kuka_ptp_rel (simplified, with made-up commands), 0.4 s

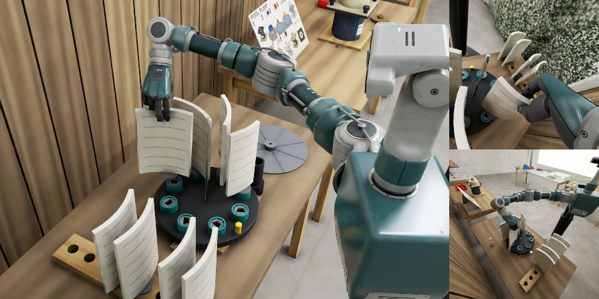R joints 84 66 -72 49 117 -105 -99, 501 -487 1039, 1 0 -100, 3 100 0, 7, tips 14 34 124, 24 55 126, 6 56 125, -10 43 56, -22 42 51. Torso joints 710. Base. Camera 337 551 1801, -1 -76 -64, -100 -3 4

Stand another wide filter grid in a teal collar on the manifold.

PTP_REL {A1 0.10, A2 -1.92, A3 -0.36, A4 -4.34, A5 -1.76, A6 -3.65, A7 -6.86}
GRIP(0.0)
